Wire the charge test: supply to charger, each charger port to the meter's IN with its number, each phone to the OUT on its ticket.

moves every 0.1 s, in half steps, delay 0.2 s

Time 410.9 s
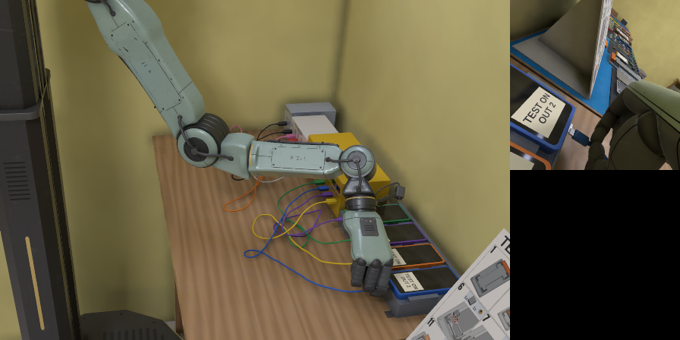C530 R566701478497599488512489401000t521548629i525563631m508553580r487551571e477649539

R510500502t504516490i503486491m500500499
hold
R504498503500500500500t504517489i503485490m500501499r500500499
hold
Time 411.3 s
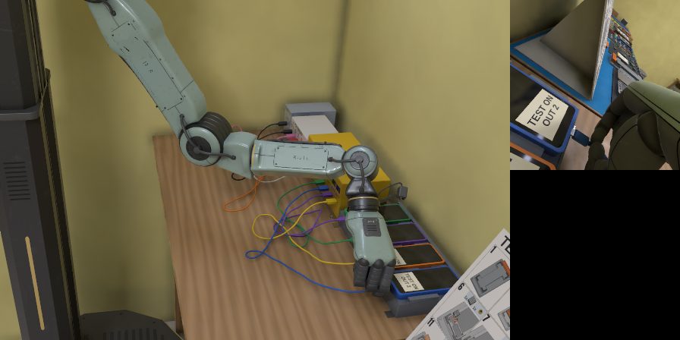C530 R567701478497599488511489401000t521548629i525563631m508553579r487550570e478649539

Rt504518489i503484490m500500499r500501499
R504500500501500502500
R507496501507502512500t503515491i502487492
R512492501511502521500t503512493i502489494m500500501r500499501
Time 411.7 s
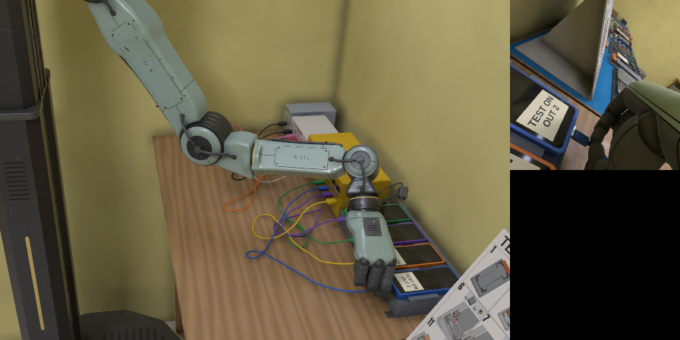C530 R567701478497599488511489401000t521548629i525563631m508554578r487551569e479648539

R517492502510500515500t502509495i501492496m500500502r500499502
R522494507t502506496i500495497m500500503r500499503
R524494508500500500500t502506497m500499504r500499503
R524494508
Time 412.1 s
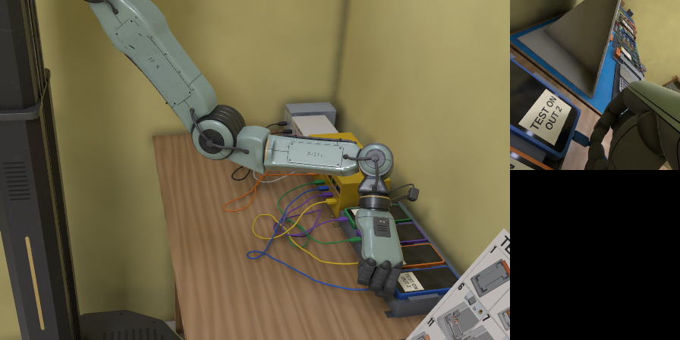C530 R568700478486599494511496401000t521548630i525563631m508553579r487550570e486643536

R522494507t503507496i501493496r500499502
R518496504
R505498502t504509495i502491495
R495500498
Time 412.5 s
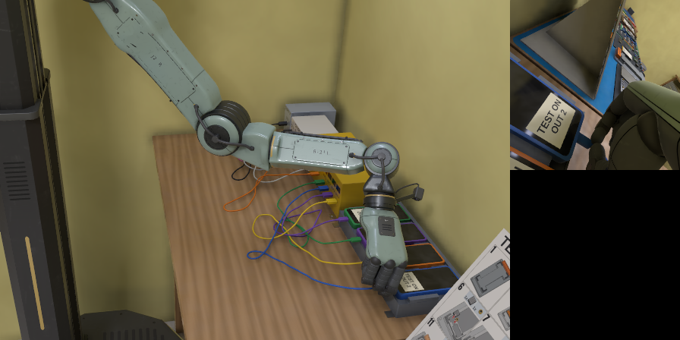C530 R570700479485599494510496401000t519548630i525565632m508552583r487549574e488640536

R493500499t504510494i502491495r500501499
R496500500
Rt502511493i501490494m500500499
Rt502512493i502490494m500501498r500500498
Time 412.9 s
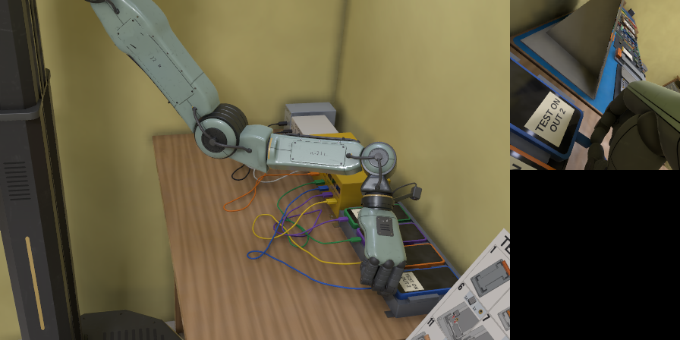C530 R569700479486599494511496401000t521547630i525564632m508552583r487549574e486642536

Rm500500497r500501497
Ri502490494
Rt501507495i499493495m500499500r500500501
Rt501499497i499502497m500500506r500498506
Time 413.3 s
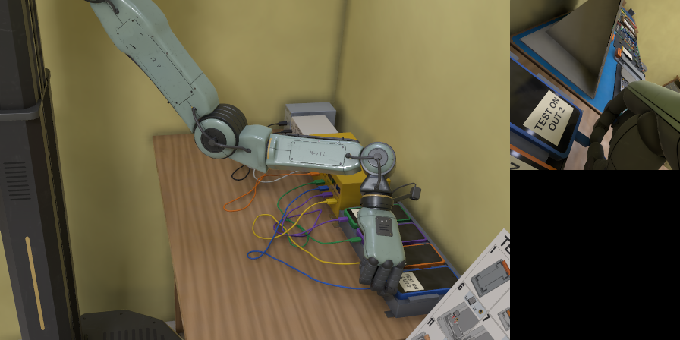C530 R568700479486599494511496401000t522548630i528564632m508553580r487550571e486642536

Rt502493499i499508499m500500509r500498508
Rt501492500i498509500m500500506r500499506
Ri498507501m500501504r500500504
Rt500497500
